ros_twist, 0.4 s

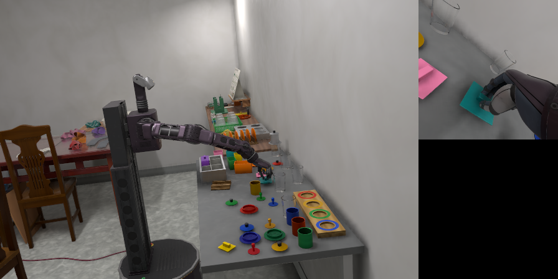R 672 -319 37, 4 -1 -100, 98 -19 4, 7, tips 13 28 104, 21 47 105, 6 49 105, -9 34 53, -18 33 47. Base. Camera 371 -2125 752, 2 97 -25, 99 -5 -11

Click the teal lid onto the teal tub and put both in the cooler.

twist: {linear: {x: -0.031, y: 0.118, z: 0.132}, angular: {x: 0.00, y: 0.01, z: 0.00}}
gripper: {position: 0.000}
thumb: {thumb_x: 0.000, thumb_y: 0.000, thumb_z: 0.000}
index: {index_x: 0.000, index_y: 0.000, index_z: 0.000}
middle: {middle_x: 0.000, middle_y: 0.000, middle_z: 0.000}
ring: {ring_x: 0.000, ring_y: 0.000, ring_z: -0.006}
little: {little_x: -0.001, little_y: 0.000, little_z: -0.006}
cmd_vel: {linear: {x: 0.000, y: 0.000}, angular: {z: 0.000}}
